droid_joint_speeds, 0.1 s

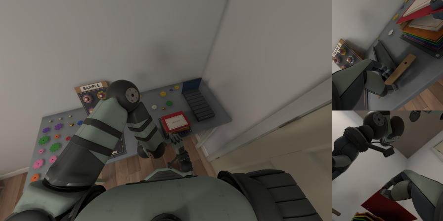R joints -7 23 112 91 -68 -47 -146, 348 -52 88, 91 41 -1, 4 -7 100, 0, tips 14 34 104, 14 44 105, 6 38 53, -8 36 47. L joints 103 -21 37 126 73 33 77, 346 82 20, 0 0 -100, -95 -32 0, 25, tips 12 -20 105, 20 -58 106, 5 -58 106, -9 -34 55. Torso joints 765. Base. Head -6 57. Camera 122 -8 684, 53 -5 -84, -10 -99 0

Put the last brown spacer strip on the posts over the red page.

[0.00, -0.09, 0.06, -0.19, -0.02, -0.07, 0.11, 1.00, 0.000, 0.000, 0.000, 0.000, 0.000, 0.000, 0.000, 0.000, 0.000, 0.000, 0.000, 0.000, 0.00, 0.01, -0.01, -0.01, -0.01, 0.01, -0.02, 0.96, 0.000, 0.000, 0.000, 0.000, 0.024, -0.005, 0.000, 0.016, -0.005, 0.000, 0.000, 0.000, 0.000, 0.000, 0.000, 0.00, 0.00, 0.00]
